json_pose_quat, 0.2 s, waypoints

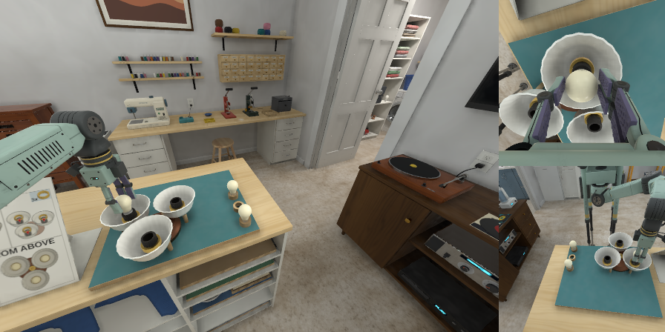R 738 217 153, -1 0 -100, 98 -21 -1, 51. Base. Camera 240 -31 530, 79 -29 -54, -34 -94 0
{"arm": {"position": [0.738, 0.217, 0.153], "rotation": [0.002, -0.779, -0.627, 0.002], "gripper": 0.051}, "base": [0.000, 0.000, 0.000]}

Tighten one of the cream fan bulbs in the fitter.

{"arm": {"rotation": [0.002, -0.776, -0.630, 0.002]}}
